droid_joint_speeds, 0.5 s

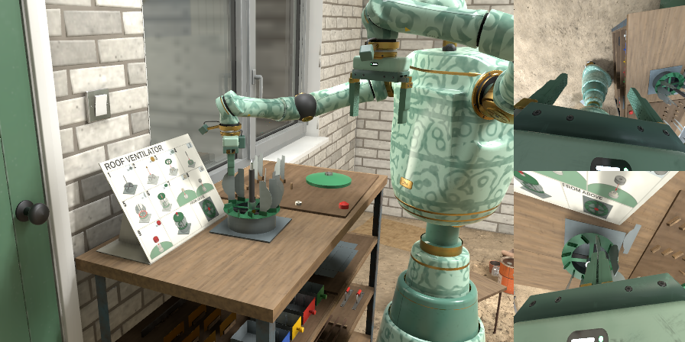R joints 71 24 -51 54 99 -124 -102, 601 -278 173, -1 -1 -100, -26 -97 1, 1. L joints 133 50 -105 102 -106 124 -147, 422 260 433, 0 0 -100, 43 -90 0, 110. Torso joints 407. Base. Camera 1010 1202 621, -30 -91 -28, -95 32 0

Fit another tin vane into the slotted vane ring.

[-0.02, -0.02, 0.00, -0.04, -0.05, 0.05, -0.12, 1.00, 0.00, 0.00, 0.00, 0.00, 0.00, 0.00, 0.00, 0.00, 0.000, 0.000, 0.000, 0.000]
